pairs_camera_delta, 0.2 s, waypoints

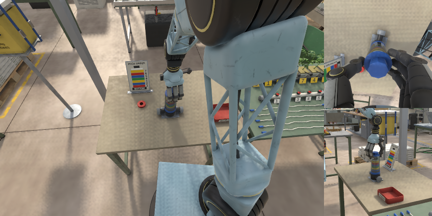R 54 -84 828, 1 58 81, 27 78 -56, 70, tips 0 -47 176, 30 34 178, 0 46 178, -30 36 179. Camera 827, 0 -58 -82

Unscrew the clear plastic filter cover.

position x=+0 y=-1 z=+0 rotation rx=+0.0 ry=-3.2 rz=-4.5 grip=-17 thumb thumb_x=+0 thumb_y=+25 thumb_z=-5 index index_x=+0 index_y=-6 index_z=-1 middle middle_x=+0 middle_y=-12 middle_z=-1 ring ring_x=+0 ring_y=-8 ring_z=-3
